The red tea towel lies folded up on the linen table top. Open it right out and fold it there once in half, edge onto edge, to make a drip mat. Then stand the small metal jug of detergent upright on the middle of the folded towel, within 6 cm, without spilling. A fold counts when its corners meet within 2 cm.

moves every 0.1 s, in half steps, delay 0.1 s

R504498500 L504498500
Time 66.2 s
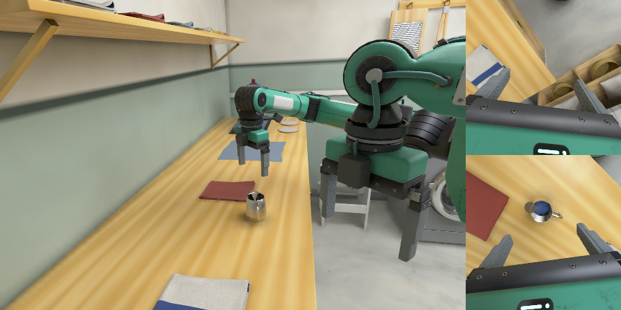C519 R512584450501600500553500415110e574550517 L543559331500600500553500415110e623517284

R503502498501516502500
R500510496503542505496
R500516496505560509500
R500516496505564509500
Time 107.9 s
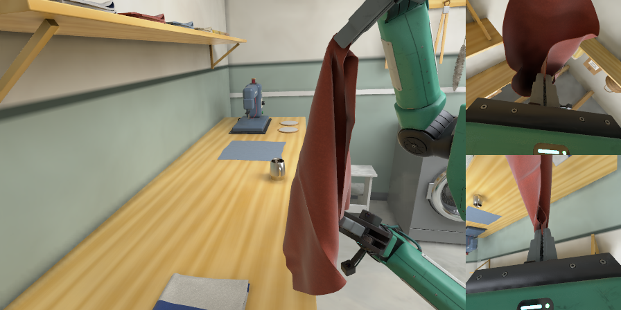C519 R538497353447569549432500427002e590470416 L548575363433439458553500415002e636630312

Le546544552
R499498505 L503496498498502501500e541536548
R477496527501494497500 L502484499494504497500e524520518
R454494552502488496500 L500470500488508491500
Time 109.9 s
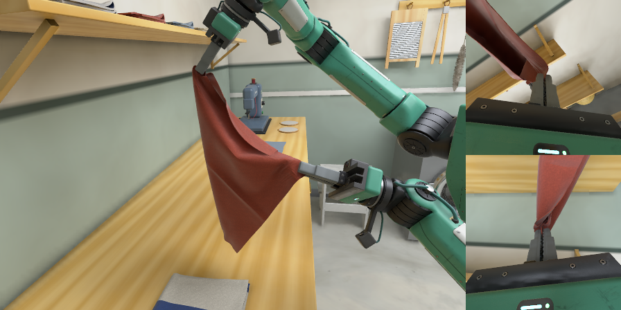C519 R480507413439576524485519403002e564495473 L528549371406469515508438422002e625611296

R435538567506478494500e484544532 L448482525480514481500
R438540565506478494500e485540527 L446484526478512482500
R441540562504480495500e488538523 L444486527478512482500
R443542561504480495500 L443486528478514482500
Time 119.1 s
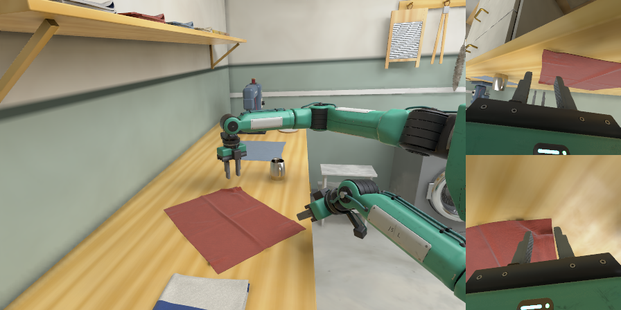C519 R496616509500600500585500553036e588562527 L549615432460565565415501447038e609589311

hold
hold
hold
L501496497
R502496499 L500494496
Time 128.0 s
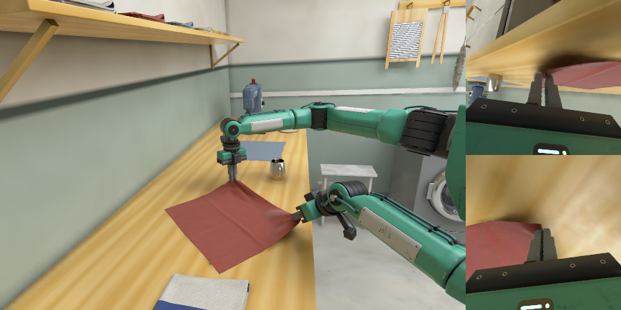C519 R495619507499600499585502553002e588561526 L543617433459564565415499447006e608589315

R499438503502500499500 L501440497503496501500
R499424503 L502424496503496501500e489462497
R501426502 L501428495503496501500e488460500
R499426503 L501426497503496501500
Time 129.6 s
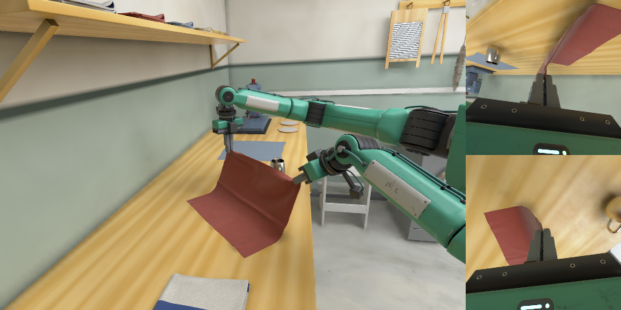C519 R493588508500600500585500553002e582557524 L542586431454562564419500442003e604575314

L503498498
hold
hold
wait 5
R498498497 L501500497
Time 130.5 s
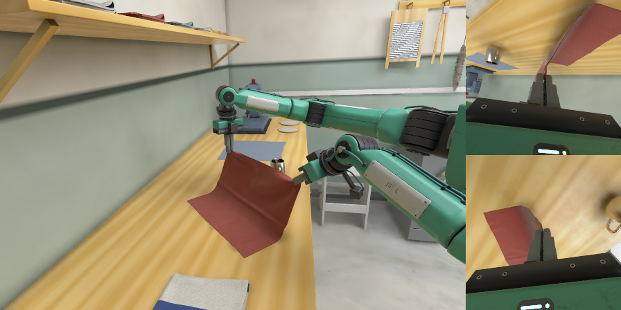C519 R494588508500600500585500553002e583557524 L542586431454562564419500442003e604575314

R481508488 L484510488500498500500
R465520479 L464522477499494498500
R456530475 L454530471499494498500
R455534473 L454534471500494500500
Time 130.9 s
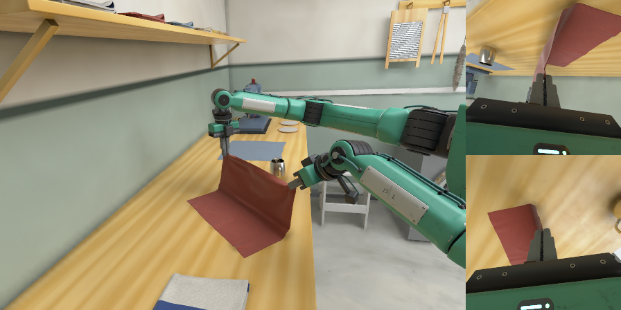C519 R488592505501600500585500553002e579556521 L536590428453562562420500440003e605576314

R457538474 L456540472500494500500
R460542475 L457544474
R461546476 L460548475497496499500e502516508
R461548476e460488463 L460550475497494499500e501510509
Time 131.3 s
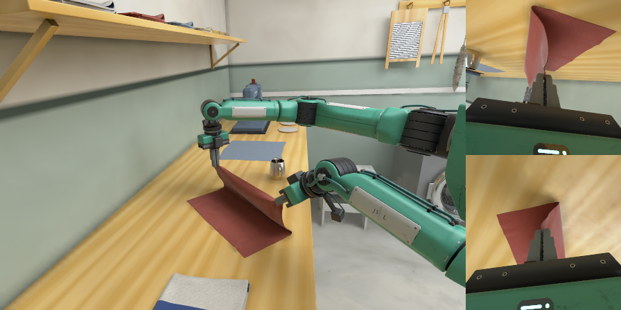C519 R478601500501600500585500553002e571553516 L526599423451563561422500437003e605580314

R460548475e458488459 L460552475
R460546475e455490454 L460550475500496500500
R462550474e456498452 L462550474500496500500
R465544476e457508453 L464546477500496500500
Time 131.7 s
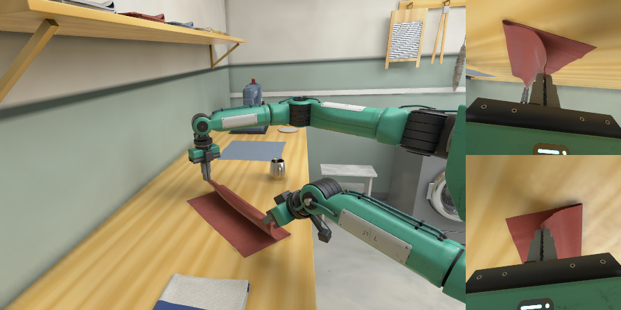C519 R469612495501600500585500553002e563551508 L517611417450564558424500435003e606583315

R479526484e471508466 L479528484500496500500
hold
R504494500 L503496498
L504496500498500501500
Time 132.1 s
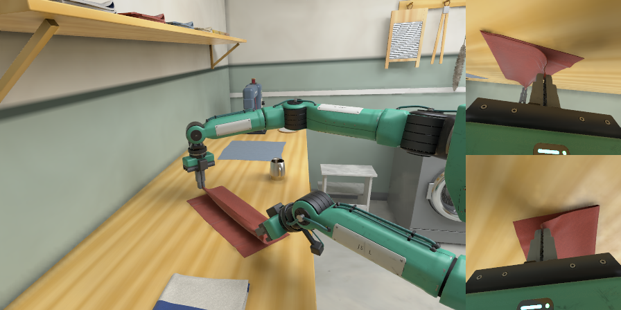C519 R465617492500600500585500553002e558552502 L513616415449564557426500433003e607586316

hold
L502498499
hold
L502496499
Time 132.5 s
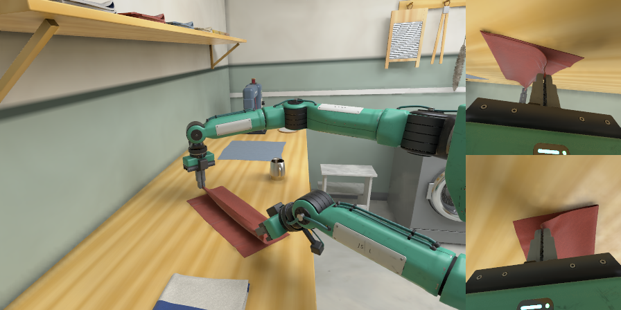C519 R465617492500600500585500553002e558552502 L513616415449564557425500433003e606586317

hold
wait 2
R492498493 L492498493
R480500486 L480500486
R478506482 L476502482
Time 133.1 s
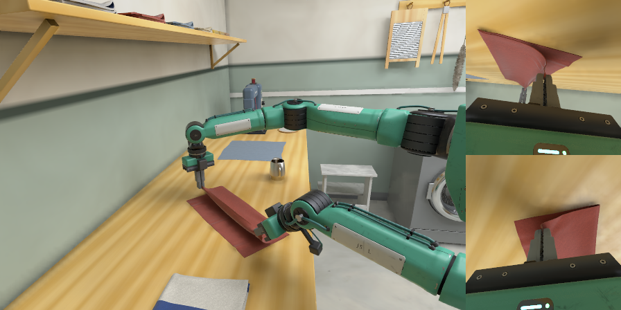C519 R463617492500600499585500553002e557552501 L511616414449564557425500433003e606586317

R483512487 L477504481
R487514489 L485512486
R491518492 L491520492
R494522494 L494526494
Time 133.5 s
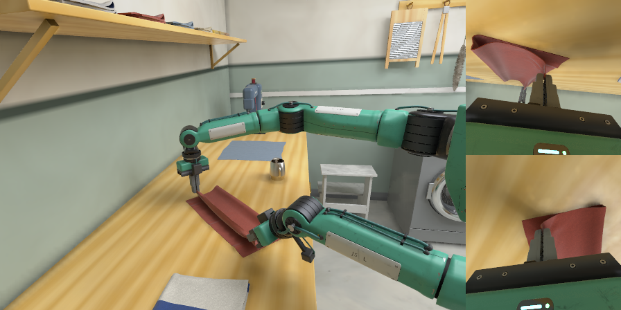C519 R459621489500600500585500553002e552553495 L506618410449564557425500433003e606586319

R497524495 L494526494
R500514496 L498516497
hold
hold
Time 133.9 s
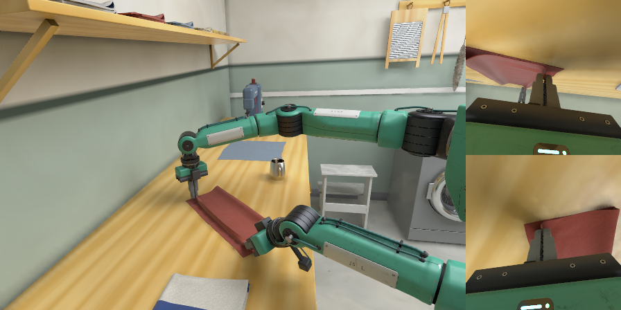C519 R458625488500600500585500553002e551555492 L505623410449564557425500433003e607589321

hold
hold
L503498498
R502498499500500500510 L502498496500500500507
R498496497500500500506 L499498494
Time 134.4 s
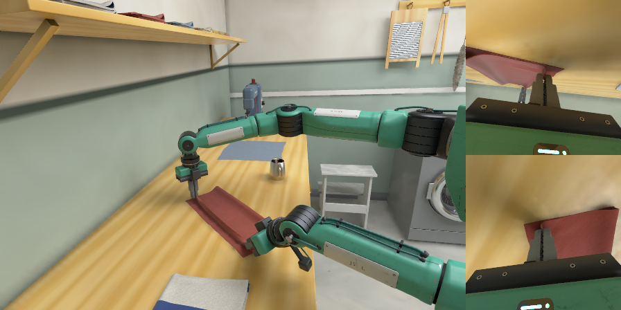C519 R458625488500600500585500553002e551555492 L505623410449564557425500433003e607589321

R496496493500500500507 L496498493500500500513
R495496491 L496496493
R496498493500500500508 L493498492500500500503
R497496495 L492502491
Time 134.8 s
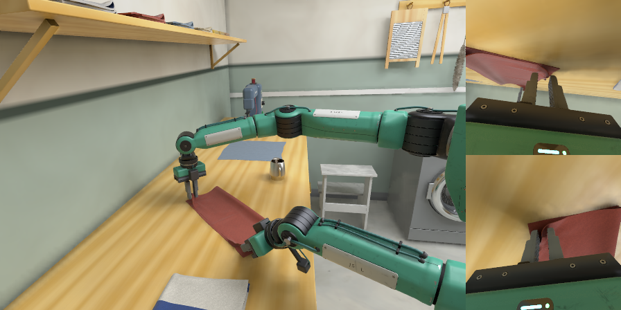C519 R456625487500600500585500553022e549555490 L503623408449564557425500433022e607588321

R494500494 L490506490500498500500
R491506492 L487506489501496502500
R486508487 L483502487502494503500
R481504483 L481500483502494503500
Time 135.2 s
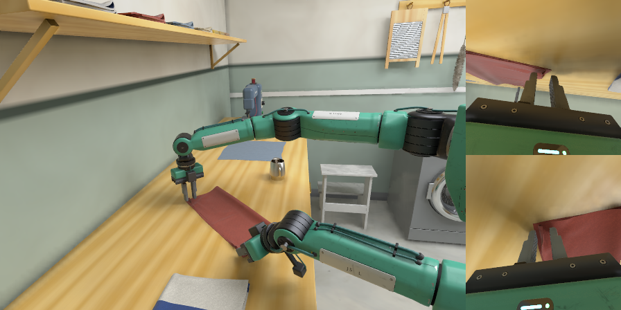C519 R454626486501600499585500553022e547556486 L500625406448564556427500432022e607589323

R478498482 L481494483504494502500
R477496481 L484488484504492502500
R487484485 L491476484
R499464491 L498462485e494478494
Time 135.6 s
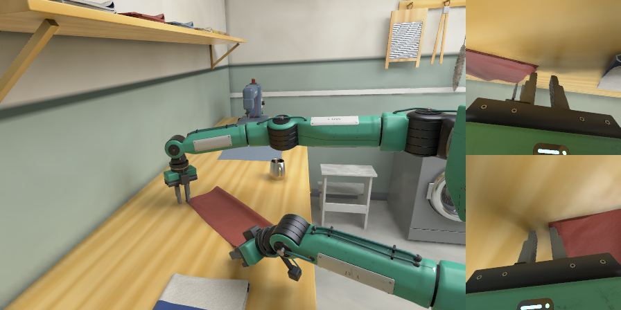C519 R448627482501600499585500553022e541560473 L496624403444562555430500429022e606589324

R510446501501500502500 L504454486e492474491
R514442504 L507450489e495474487
R514456504 L507462492
R510478497 L503480494
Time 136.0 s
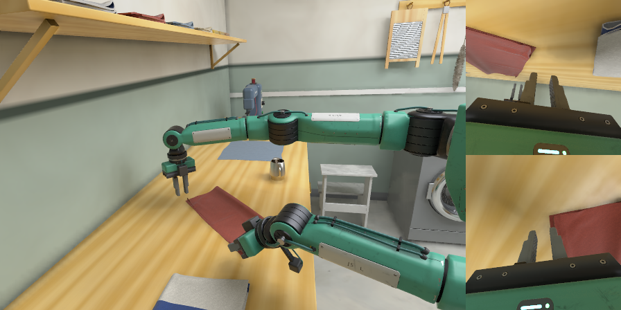C519 R448617483500600500585500553022e541556473 L496614400444562555430500428022e605584320

R508494498
L503498498
hold
hold
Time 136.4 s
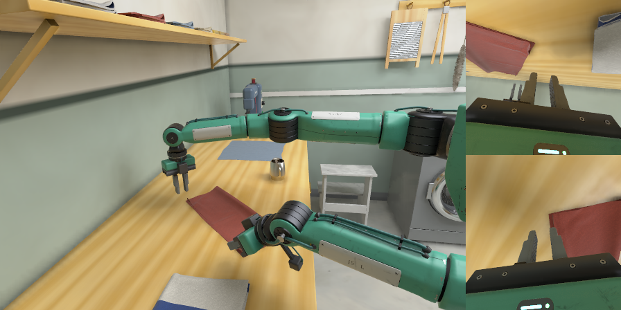C519 R448616482500600500585500553022e542554474 L495614400444562555430500428022e605583319

R508494498
R510494497 L505498501
R511494498 L507496500
hold
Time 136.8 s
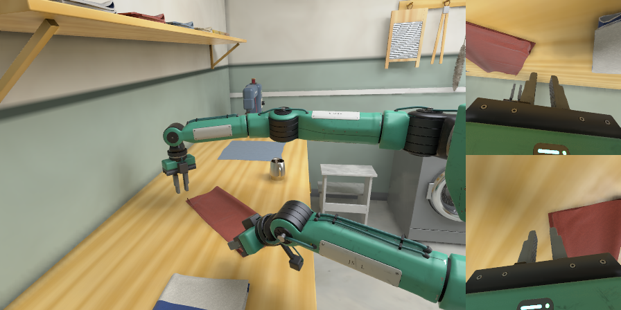C519 R448616482500600500585500553022e542554475 L496614400444562555430500428022e605583319

hold
hold
R530482513503504501510e524480546 L514488488499498498505
R557468527504510502500 L524476477
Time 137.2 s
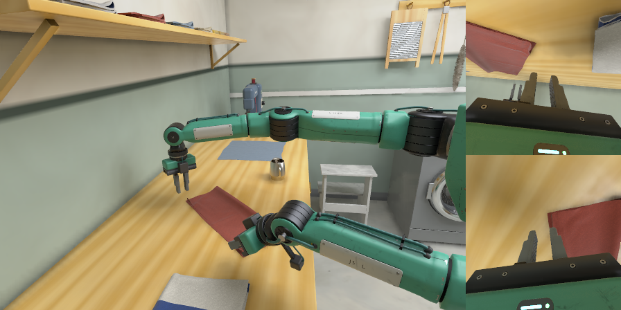C519 R449615482500600500585500553022e542554476 L496613400444562555430500428022e605583318

R577460541504514502520 L533466469496498498506
R581456541505516501500 L537464467496498498500
R582456543505516501510 L535466461495498496505
R583454544505516501500 L534466459497498495500
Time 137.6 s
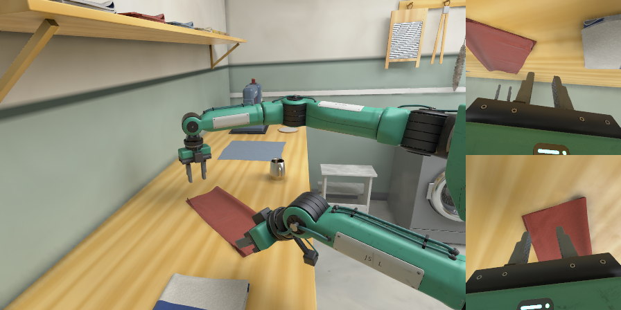C519 R464607491499600504590499543052e556548499 L502607393444564552432500427036e607581309

R586456545504518500511 L535464464497496495505
R589460546504518500500 L536464466497496495500
R592466544504516500508 L536464463495498496505
R594474543507516500500 L535464461495498496500e509474463
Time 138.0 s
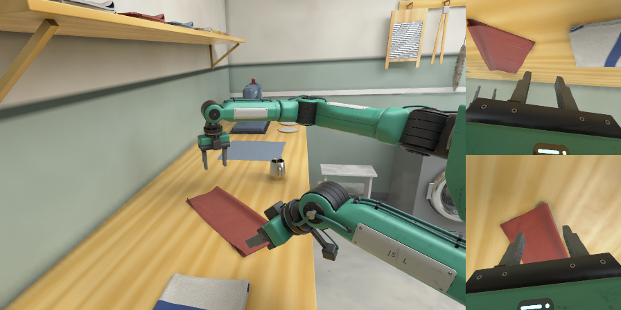C519 R482599500498600508595499532072e572552516 L509600385445568549434500425046e609577299

R596482542507516500504 L535464461497498495505e512474461
R597490541504516500500e571548540 L536464463497498495500
R597498541504516500505e570554534 L536464463497498495504
R597506541504514500500e573548530 L535464464496498498500
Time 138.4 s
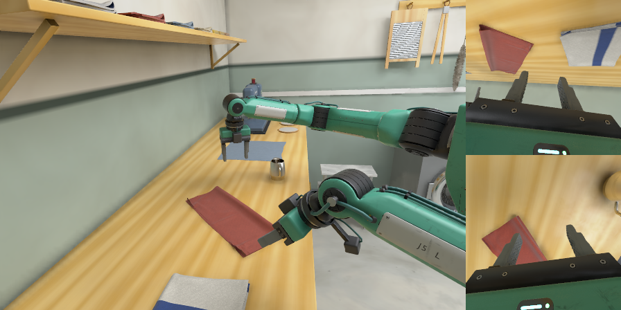C519 R502596509498599512598500520081e588562527 L517593377447571546435501424055e612572289

R597512541504514500504e580524530 L534464462496498498505
R599512540506514499500e587502531 L536464463497498495500
R598510538506514499504e593484529 L536464463497498495505
R596510539504514500500e596472526 L535464461495496496500
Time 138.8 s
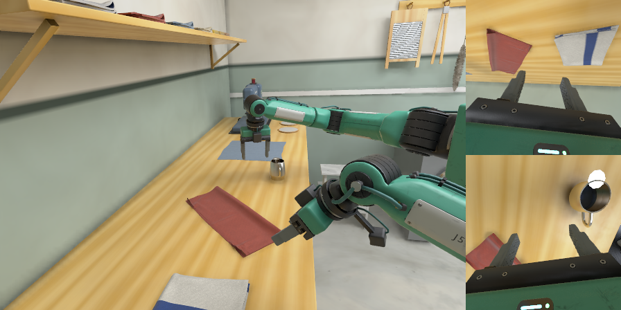C519 R522599518499599516599499510089e606569533 L524585369448573544436500423065e615567282

R596510539504514500505e600460521 L534464462495496496505
R596510539505514501500e599446515 L535464464497498495500
R578508531503512501500e581444509 L530472469497498495500
R541502515
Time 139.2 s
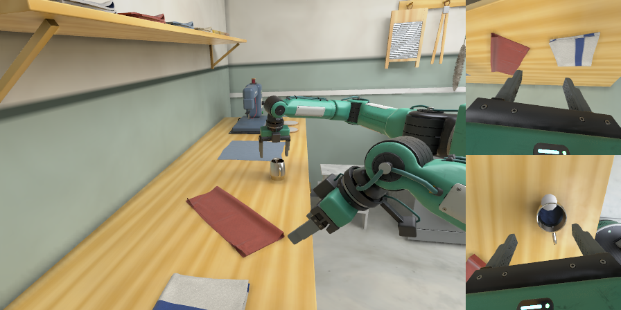C519 R542601526500598520600500500094e629561538 L530578362449576540438500421070e619562275

R511500503500502500500 L504494495
hold
hold
hold
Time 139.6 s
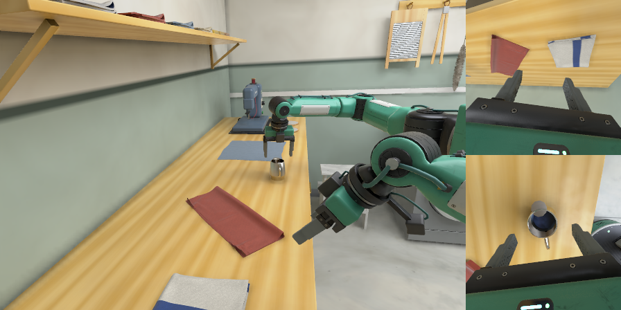C519 R544602527500598520600500498094e634557538 L531577360450577540439500421070e620561273

hold
R500496500
R498498501
hold
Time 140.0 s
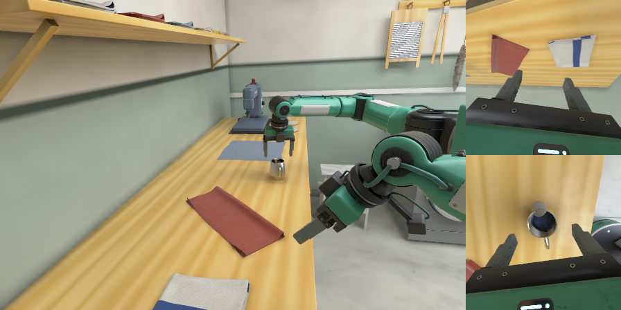C519 R544602527500598520600500498094e634557538 L532577360450577540439500421070e620561273

hold
hold
R505522504
R504546511
R504558514
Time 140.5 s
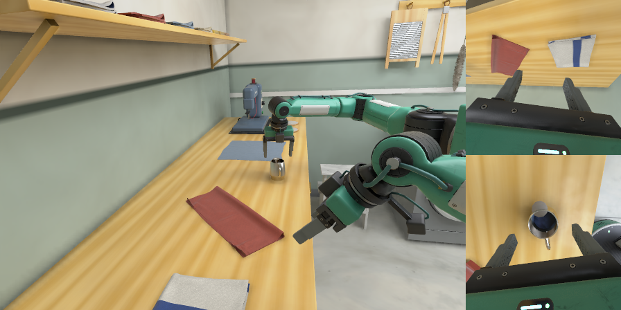C519 R544603527500598520600500498094e634557538 L531577360450577540438500421070e620561273

R505558513e502508499 Le498502504
R505558513e497510499
R504552511e497506499
R504532507e500504500
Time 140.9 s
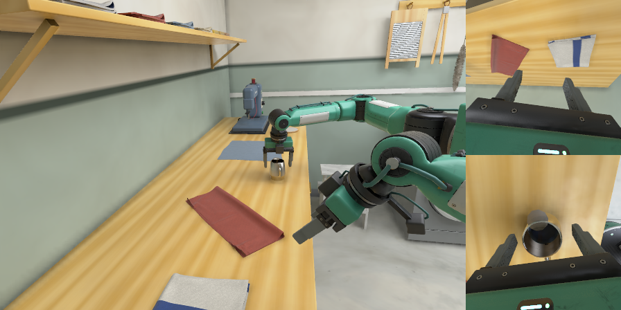C519 R544616531501598520600500498094e635558538 L531577360450577540439500421070e620561273

hold
hold
R503496498500500500485
R502498499
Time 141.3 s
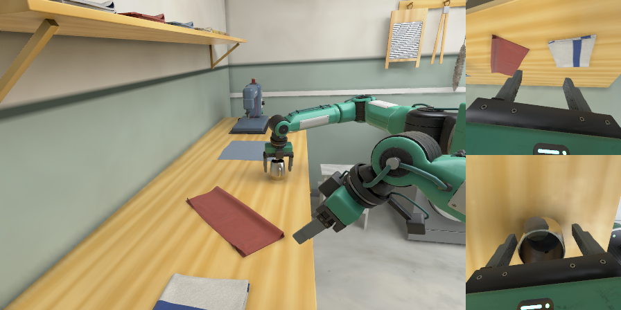C519 R545621532500598520600500498094e635558538 L531577360450577540438500421070e620561273

hold
hold
R504498500500500500485
hold
